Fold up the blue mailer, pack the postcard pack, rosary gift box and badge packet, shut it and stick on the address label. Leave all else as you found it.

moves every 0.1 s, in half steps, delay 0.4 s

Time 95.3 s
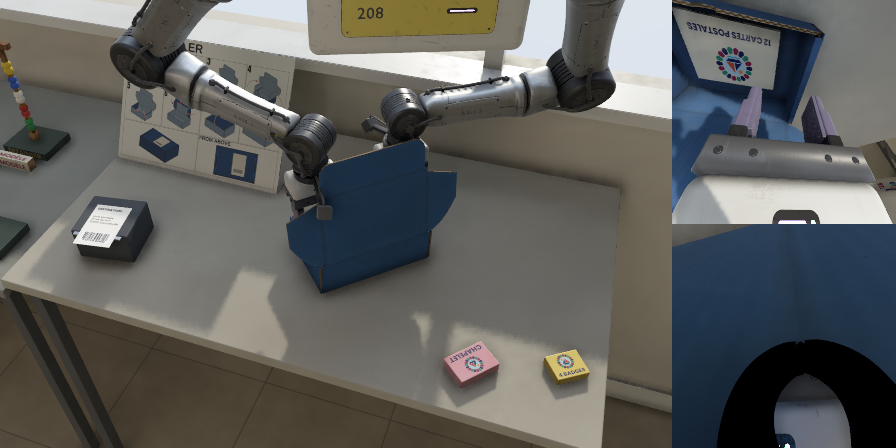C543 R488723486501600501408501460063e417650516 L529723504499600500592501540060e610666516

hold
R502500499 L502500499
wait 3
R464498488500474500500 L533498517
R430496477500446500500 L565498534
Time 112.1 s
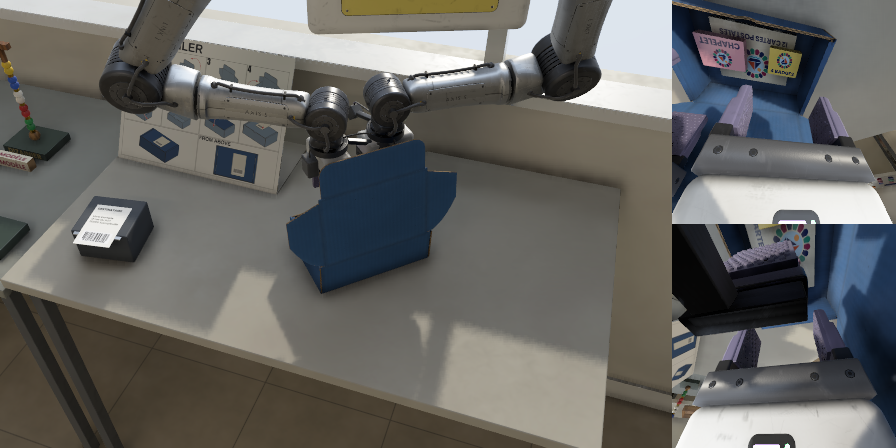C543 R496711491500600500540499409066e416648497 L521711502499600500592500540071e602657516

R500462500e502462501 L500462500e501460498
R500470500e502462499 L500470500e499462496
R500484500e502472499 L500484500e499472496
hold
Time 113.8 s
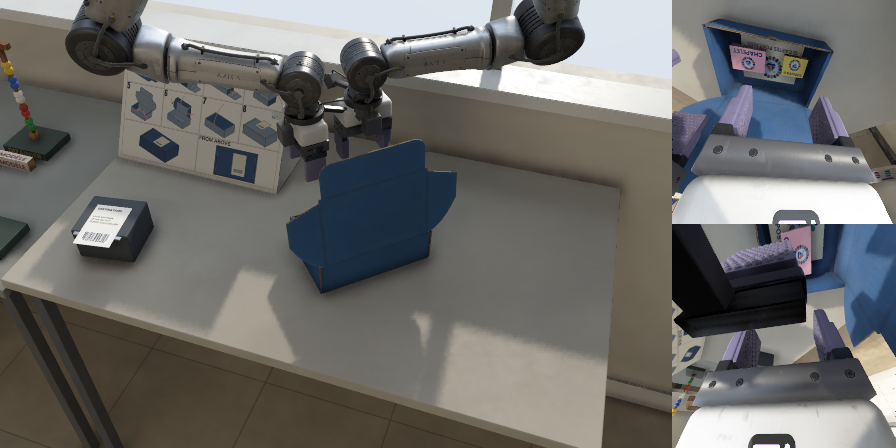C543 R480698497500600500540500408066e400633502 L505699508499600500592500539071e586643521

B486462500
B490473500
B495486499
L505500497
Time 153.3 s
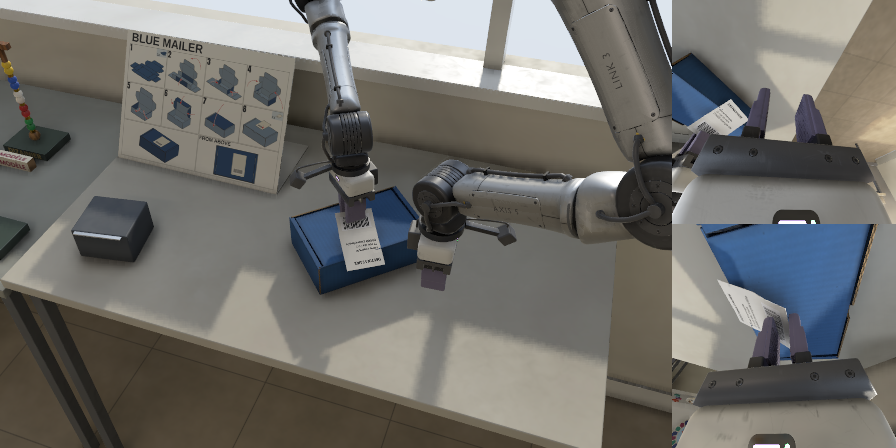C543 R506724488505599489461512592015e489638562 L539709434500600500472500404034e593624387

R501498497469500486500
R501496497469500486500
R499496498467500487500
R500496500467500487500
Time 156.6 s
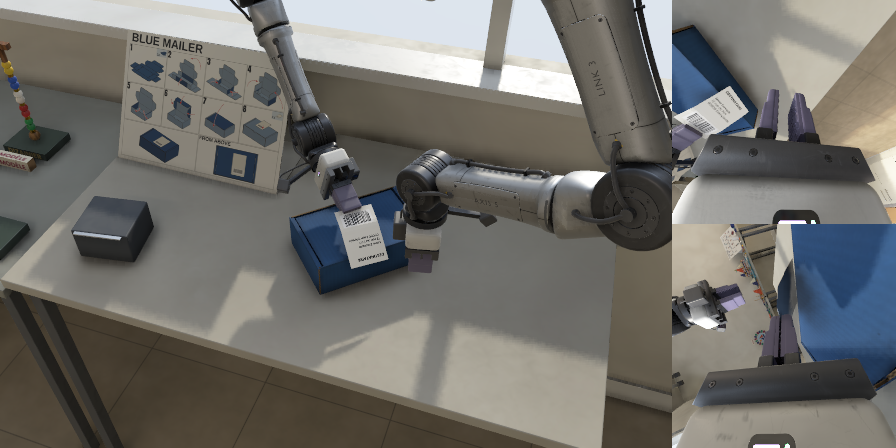C543 R506719488541538417483593534000e458638569 L531712447500600500493500400015e587635399

R496488529 L459514572500464500500
R497490526 L463514566500468500500
R499494516 L477508540500480500500
L493502512
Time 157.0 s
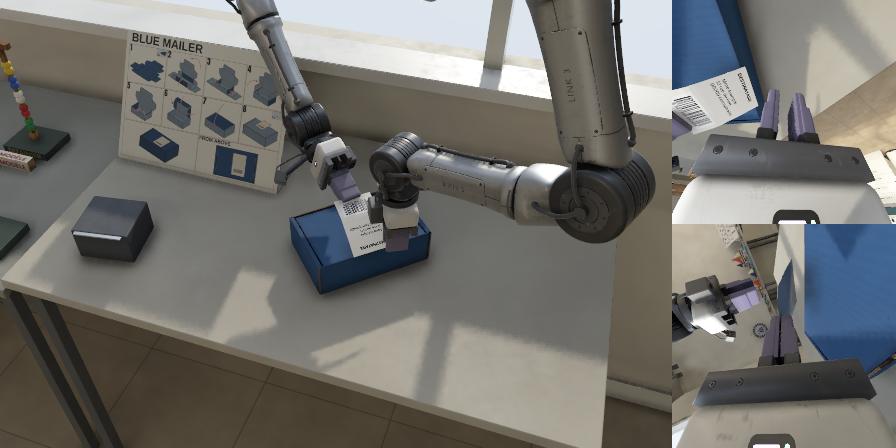C543 R505715492545538419482593533000e454635573 L522715463500600500520500402015e580645414

hold
hold
hold
hold
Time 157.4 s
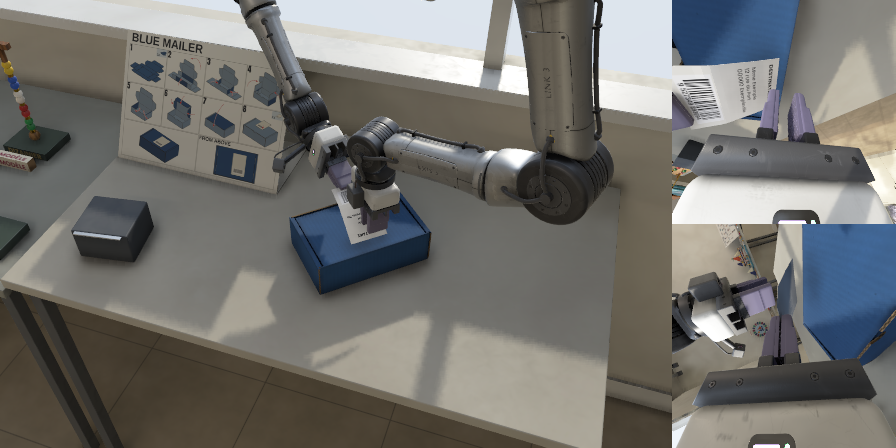C543 R505713497545538419481593533000e453633576 L515717474500600500539500408015e576649425

hold
R498514505
R497530512 L499500503
R496534515503500501500 L494506512
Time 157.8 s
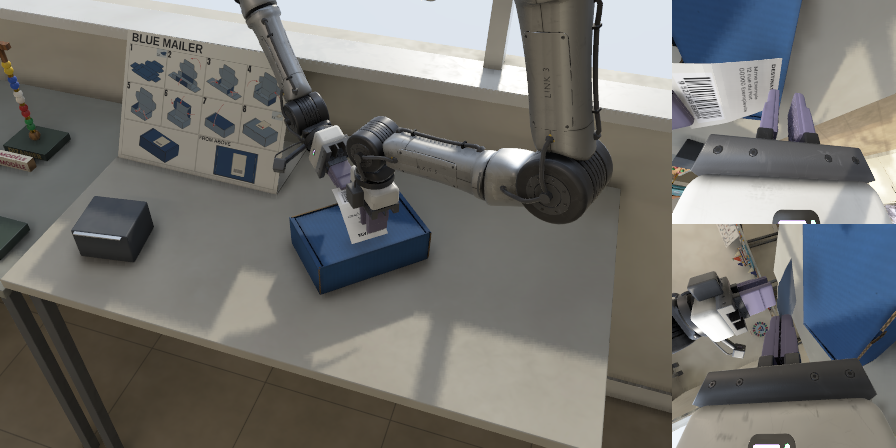C543 R505713496545538419482593533000e453633575 L515717474500600500539500408015e576649424

R494534516504500503500 L491516522
R492536515506500504500 L488526530
R494534512512500506500 L486532531
R496530506512500507500 L488538526
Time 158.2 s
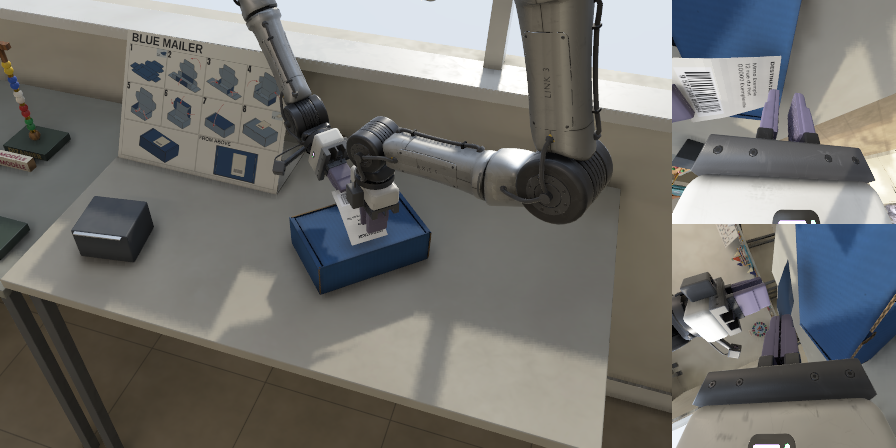C543 R505717498545538419482593533000e454634574 L515717474500600500539500408015e576649425

R498526505512500507500 L492540519
R499518503509500505500 L496538511e481504511
R500512500505500502500 L499536503
R499506498 L499530498
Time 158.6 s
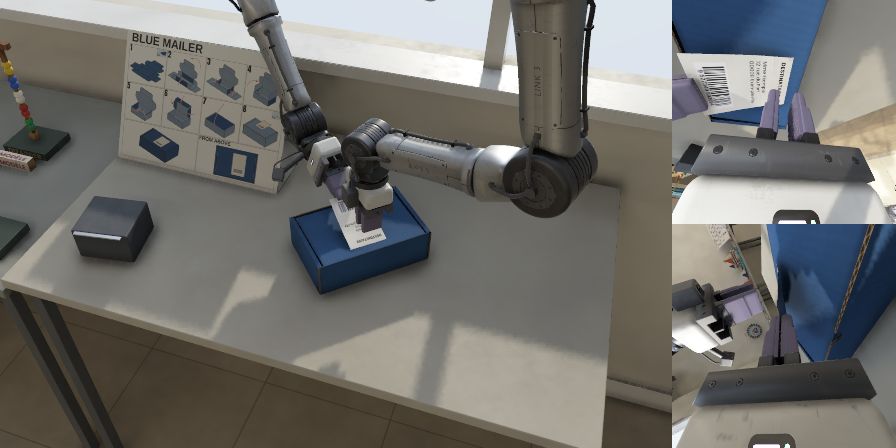C543 R503725501544544422478590539000e456636572 L513724481501600500539500408015e571651432

L500522500
L500512500
L500512500
hold
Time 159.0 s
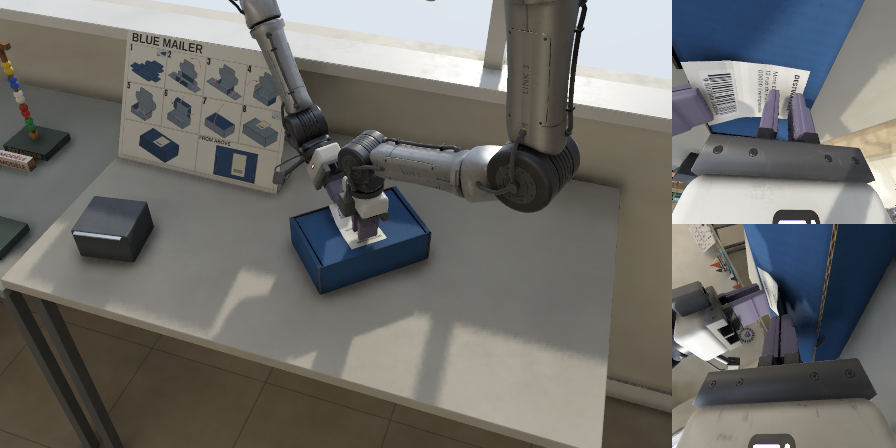C543 R503728501543550424476587544000e457636571 L512732483501600500539500408015e568652434

hold
hold
R500500500499498503515
hold
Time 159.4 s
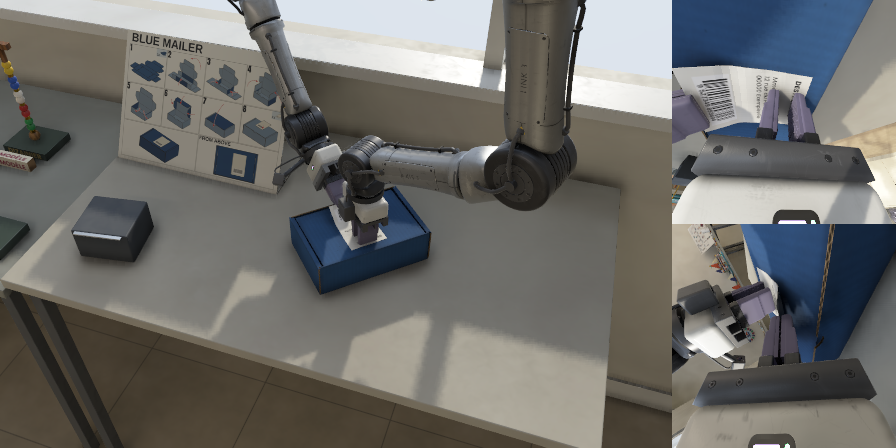C543 R503729501543550425477587544000e456637570 L512733483500600499539499408016e568652435

hold
R500500500499500503500
hold
hold
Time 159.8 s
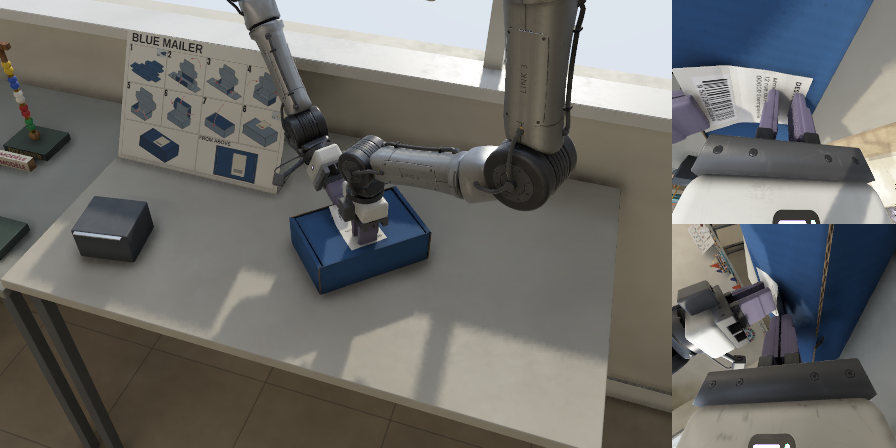C543 R503729501543550425477587544001e456637570 L512733483500600499539499408016e568652435

hold
hold
hold
hold
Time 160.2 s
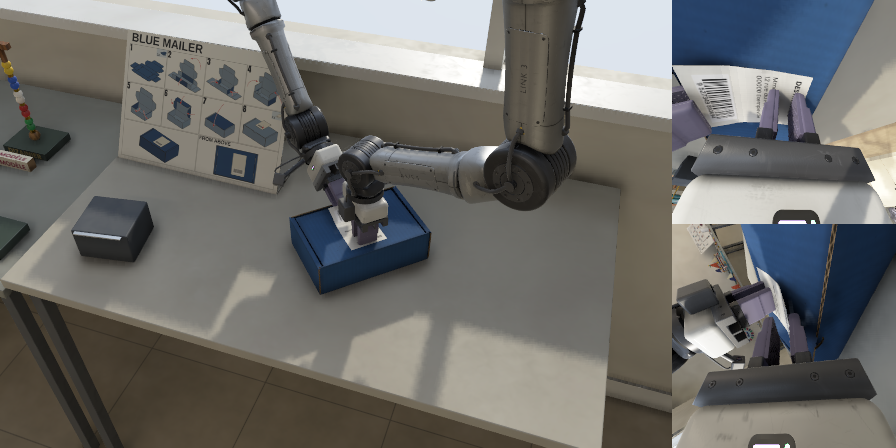C543 R503729501543550425476587544015e457637571 L512733483500600499539499408016e568652435

R497498508
R492496521503500501500
R487494533509500505500
R483488535515500508500
R478476528524500513500
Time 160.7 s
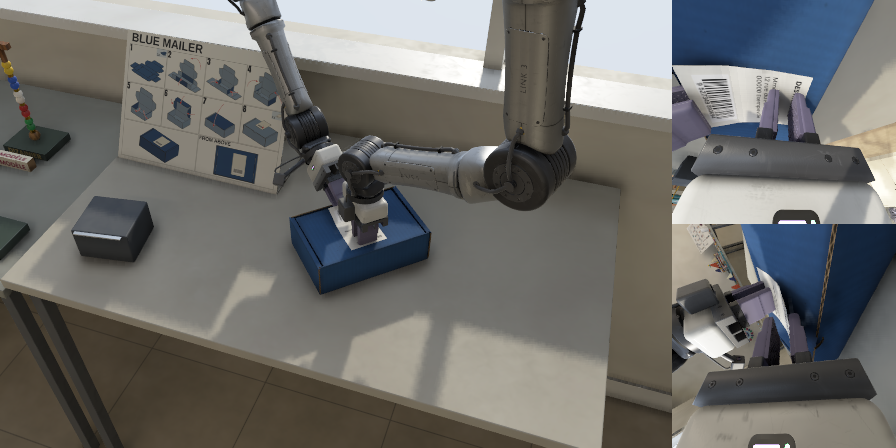C543 R503728501543550425475587543015e456636571 L512733483500600499539499408015e568652435

R464456528536500520500
R451446523542500524515
R444448518545500525500
R443454509545500525500e477472522
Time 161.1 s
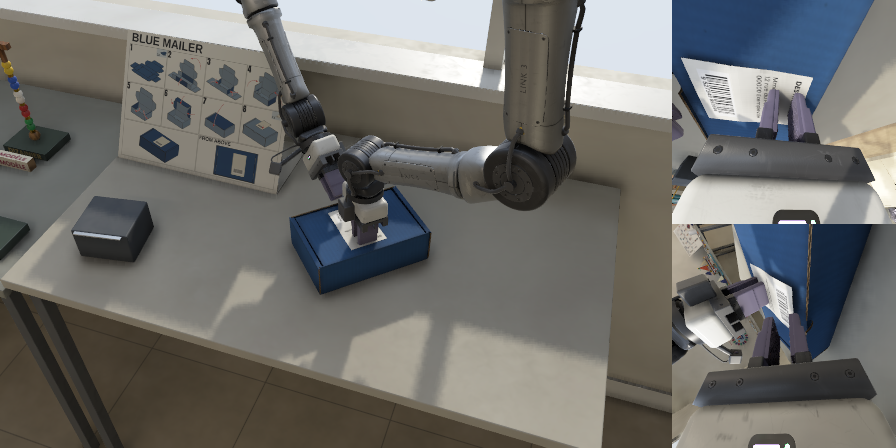C543 R500726508539561431470579553015e454631578 L512733483500600500539499408015e568652435

R441456510543500526500e476482509
R452466507534500521500
R478486504
hold
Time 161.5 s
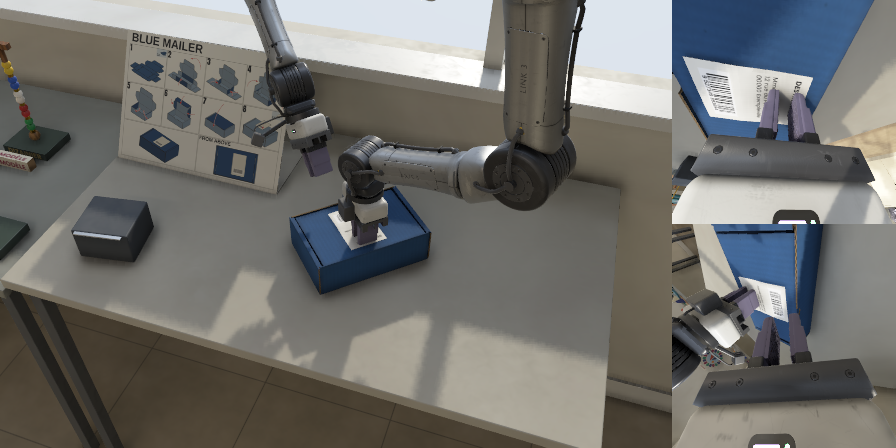C543 R488714512526586456458551575018e449621587 L512733483500600499539499408016e568652435

hold
hold
hold
L500498500
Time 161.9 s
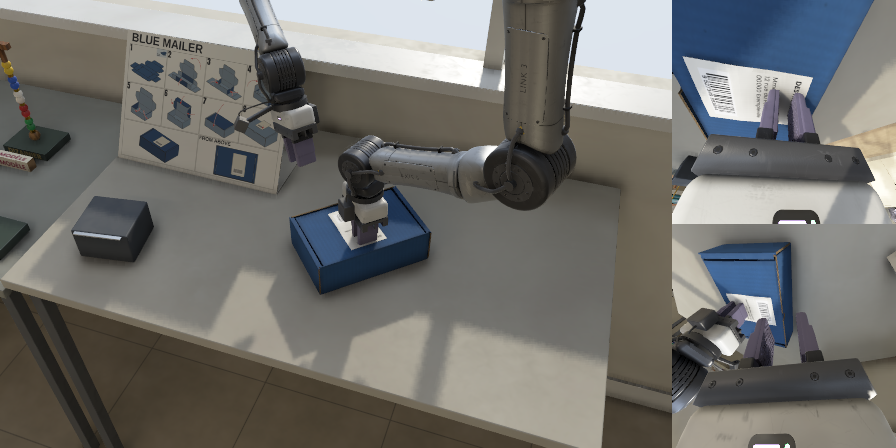C543 R482710513517594470454534582030e447619588 L512733483500600499539499408016e568652435

L496490506
L484488532
L476496553
L483510543
R500500500 L494518516
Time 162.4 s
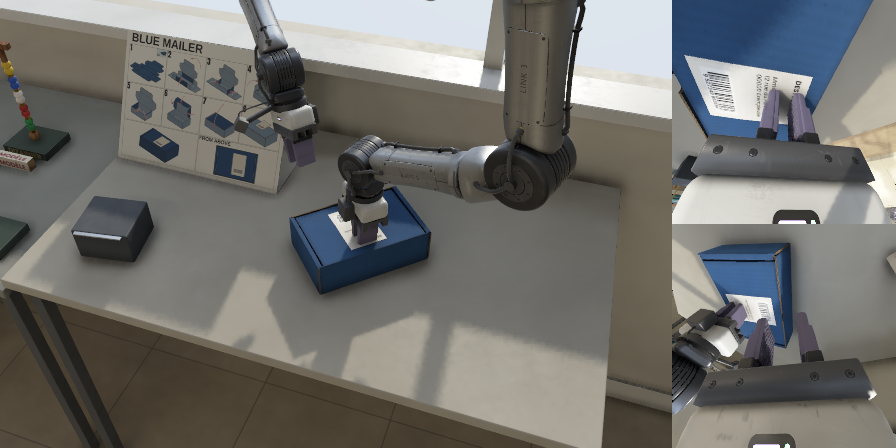C543 R482710513517594470454535582030e447619588 L511732483500600500539500408015e568652435

L501514497
hold
L501508497
R500500500
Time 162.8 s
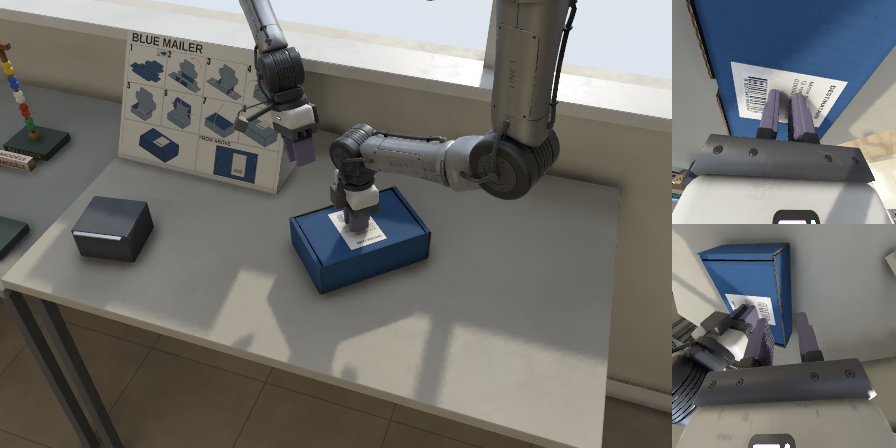C543 R482710513517594470454535582030e447619588 L508734491500600500539500408015e563653442

L501498497
L497488504e499502494
L486488531e482502517
L476496556e468502544
L480510547
L494520516
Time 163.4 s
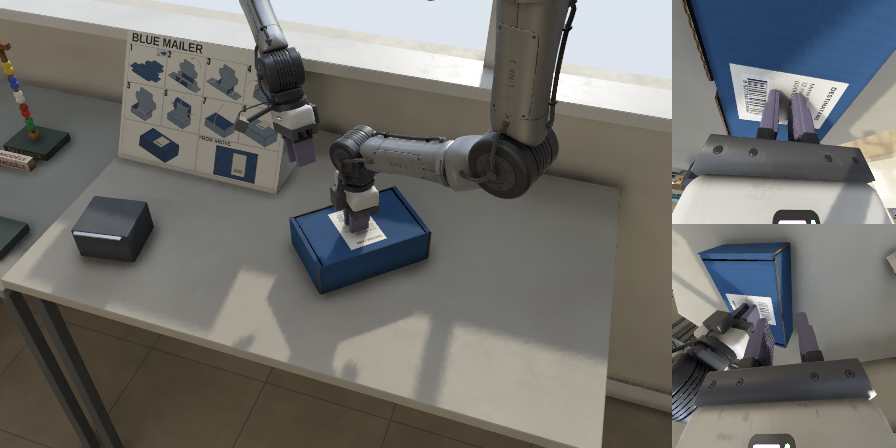C543 R482710513517594470454535582030e447619588 L508733491500600500539500408015e563653442

L503516496
hold
L504508498500500500500
L504506498
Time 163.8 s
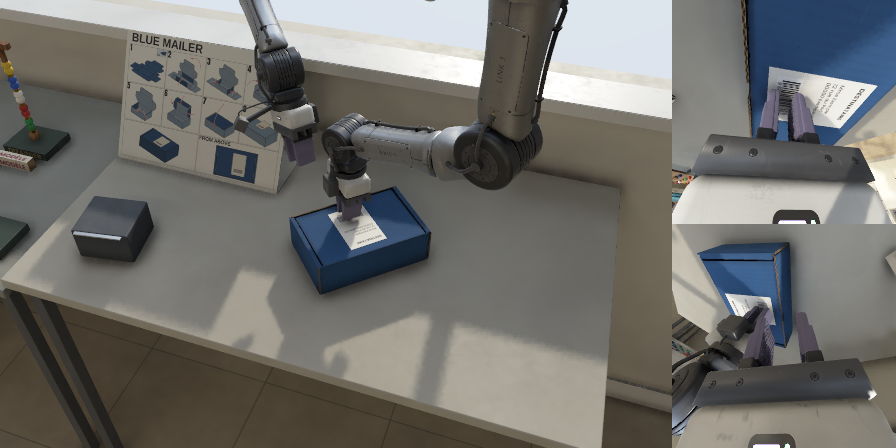C543 R482710513517594470454534582030e447619588 L504734500500600500539500408015e558653449

L504498498
L502488499
L500488500
hold
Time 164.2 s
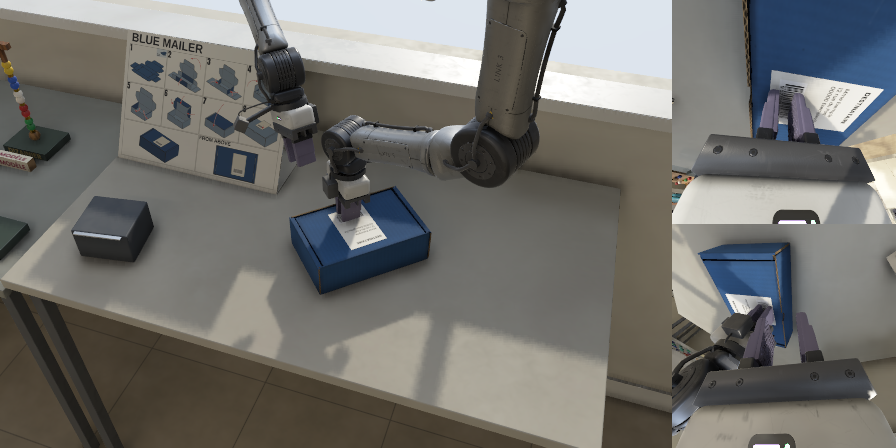C543 R482710513517594470454535582030e447619588 L504734500500600500539500408015e558653449

hold
hold
hold
hold
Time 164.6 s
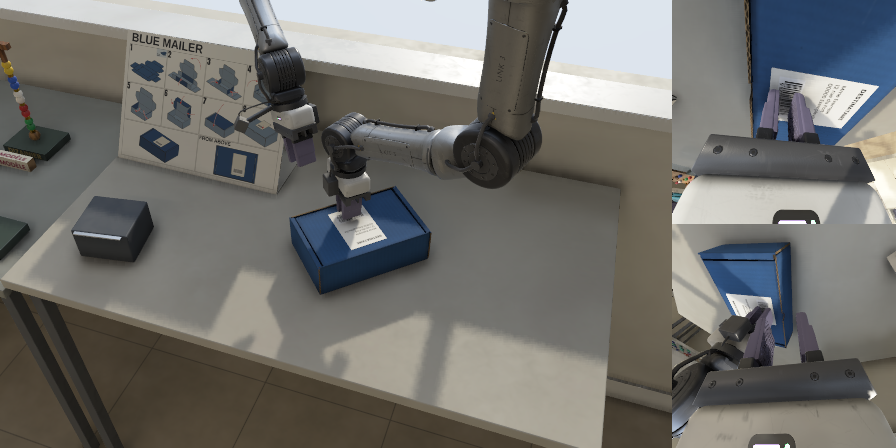C543 R482710513517594470454535582030e447619588 L504732500500600500539500408015e559653448

L498500501
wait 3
L503464501
L507428501500500500525
L522420496e536498474
L536426492e542496471
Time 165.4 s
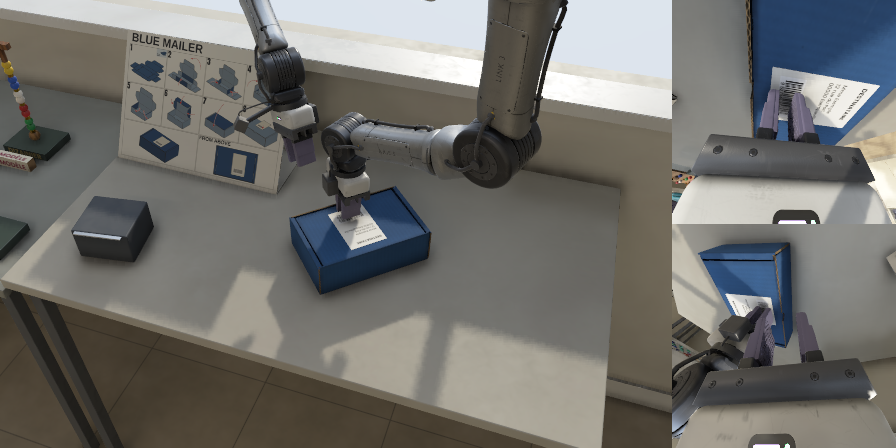C543 R482710513517594470454535582030e447619588 L504732500500600500539500408015e559653449

L547430491e550494474
L554432492e551492478
L556434491
L550438489
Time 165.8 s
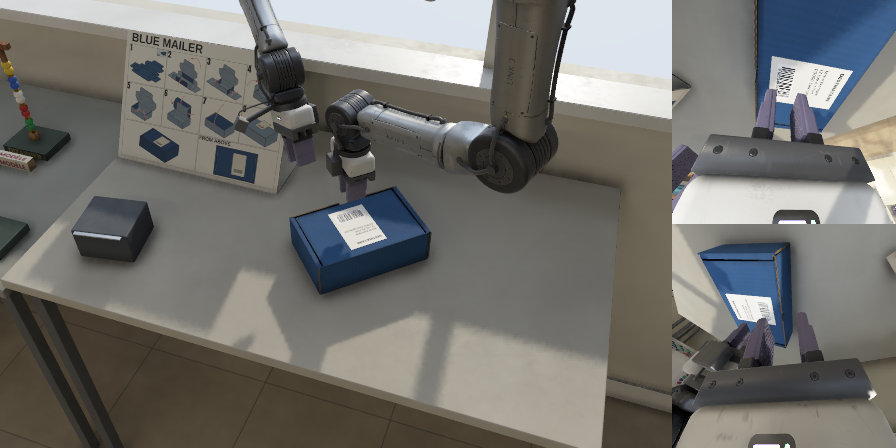C543 R482710513517594470454535582030e447619588 L508716499500600500539500408030e566653444

L531462494
L511488499
hold
hold
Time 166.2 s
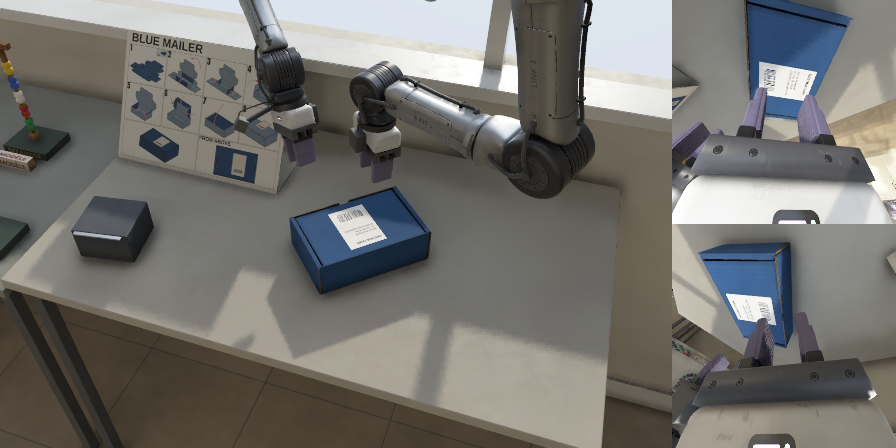C543 R482710513517594470454535582030e447619588 L520701497500600500539500408040e578650439

hold
hold
hold
hold
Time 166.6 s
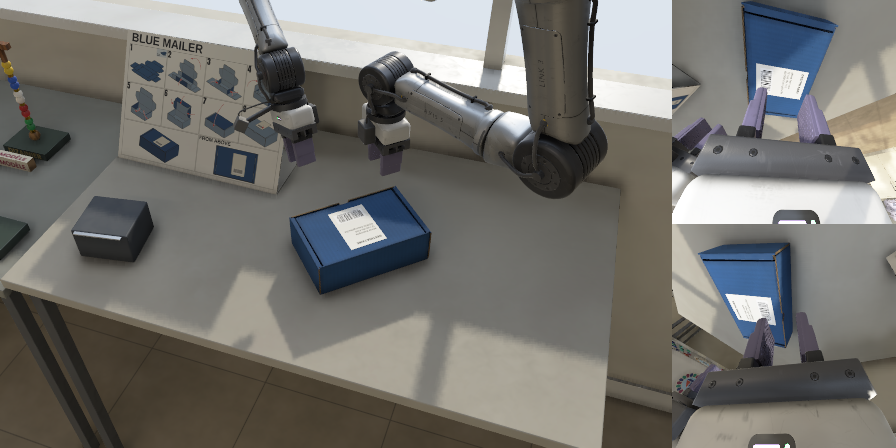C543 R482710513517594470454535582030e447619588 L521700497500600500539500408040e579650439

hold
hold
hold
hold
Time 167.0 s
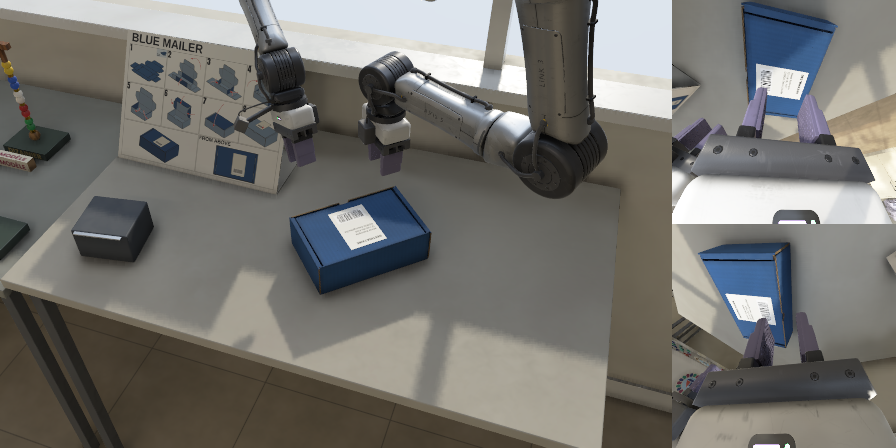C543 R482710513517594470454535582030e447619588 L521700497500600500539500408040e579650439

hold
hold
hold
hold
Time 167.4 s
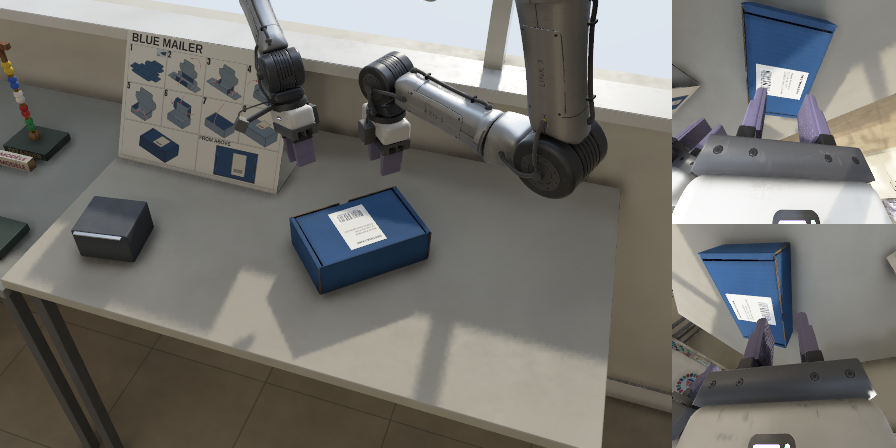C543 R482710513517594470454535582030e447619588 L521700497500600500539500408040e579650439

done
